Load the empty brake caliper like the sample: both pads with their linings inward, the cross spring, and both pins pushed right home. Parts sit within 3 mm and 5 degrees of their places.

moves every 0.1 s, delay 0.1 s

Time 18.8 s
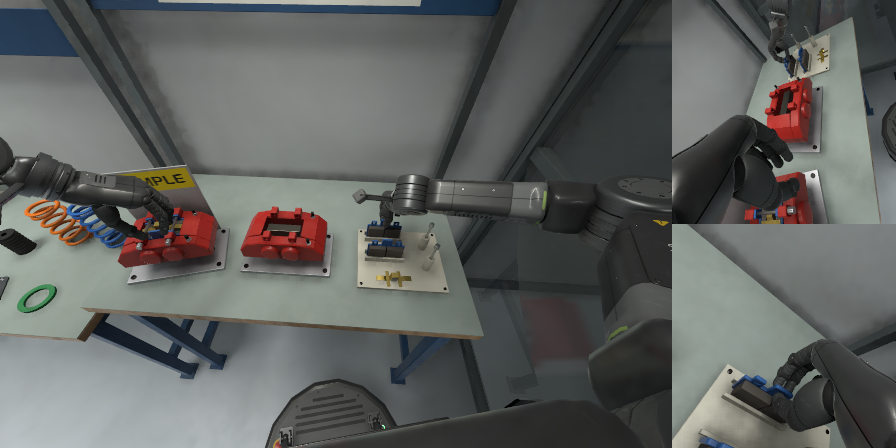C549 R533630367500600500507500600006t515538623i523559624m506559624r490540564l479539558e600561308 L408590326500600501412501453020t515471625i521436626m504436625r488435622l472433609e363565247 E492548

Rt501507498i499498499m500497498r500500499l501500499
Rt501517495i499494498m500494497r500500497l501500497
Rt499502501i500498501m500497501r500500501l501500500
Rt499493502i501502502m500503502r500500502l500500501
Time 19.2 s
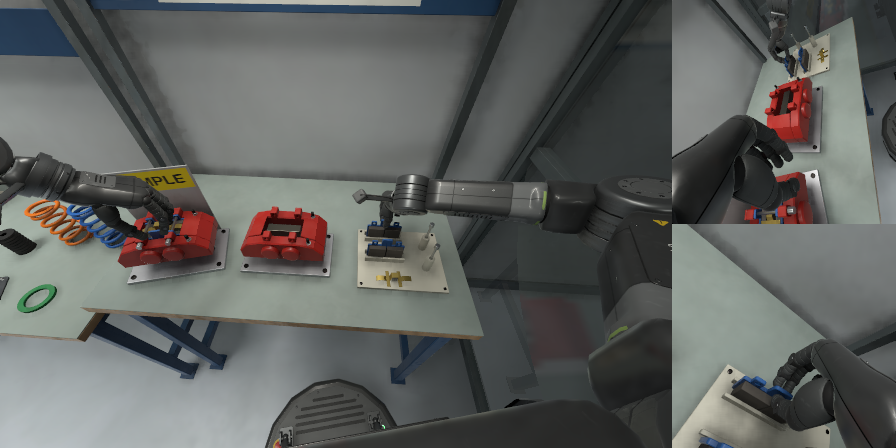C549 R533630367500600499507501600001t516541622i523557624m506557624r490540564l479539558e600561308 L408590326500600500412501453020t515471625i521436626m504436625r488435622l472433609e363565247 E492548

Rt500501500i500502500m499500500r500500501
Rt501512496i499495498m500494497r500500497l500500498
Rt502519493i499491497m500490496
Rr500500497
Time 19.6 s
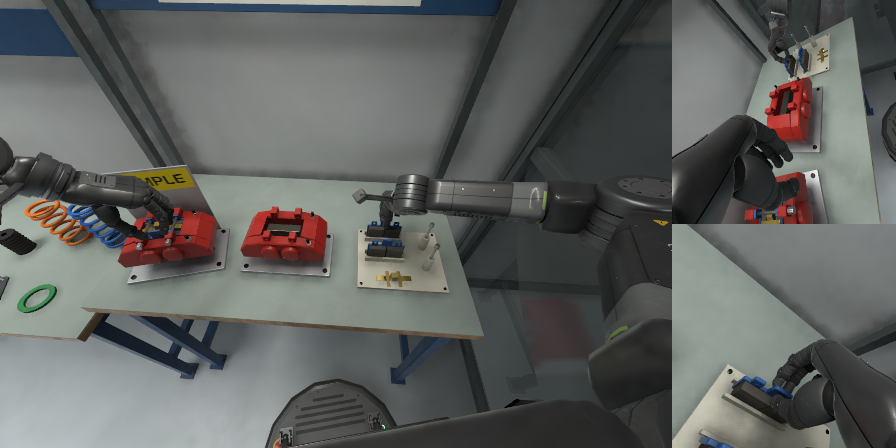C549 R533630367500600499507501600003t515540623i523558625m506557624r490540565l479539559e600561308 L408590326500600501412501453020t515471625i521436626m504436625r488435622l472433609e363565247 E492548

Rt501514495i499494498m499492497r500500497l501501497
hold
Rr500500497
Rr500501497l500500498
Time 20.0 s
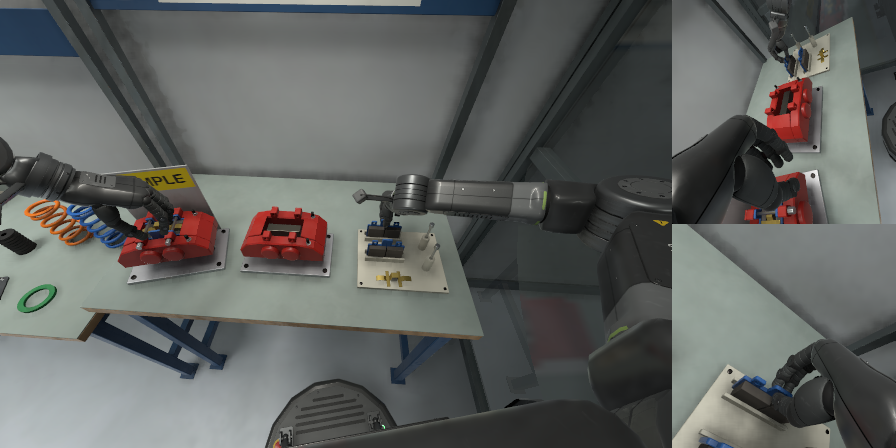C549 R533630367500600500507500600000t515541623i523556625m506556625r490540561l479540555e600561308 L408590326500600501412501453020t515471625i521436626m504436625r488435622l472433609e363565247 E492548

hold
Rt502514494r500501497l500500498
hold
R501493499
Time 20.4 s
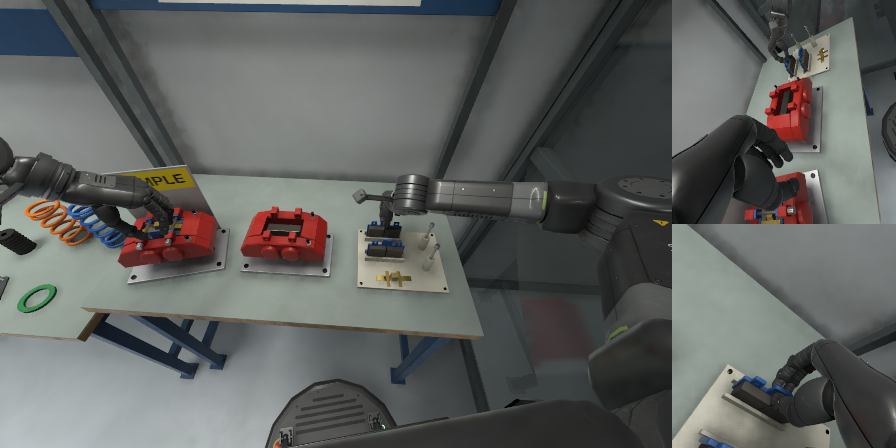C549 R533630367500600500507500600000t515541623i523556625m506556625r490541558l479540553e600561308 L408590326500600501412501453020t515471625i521436626m504436625r488435622l472433609e363565247 E492548

R500483499r500501499l500501499
R496470499
R489460498
R480455496501499500500t501515494i499493497m500492496r499501499l500501499e491481508
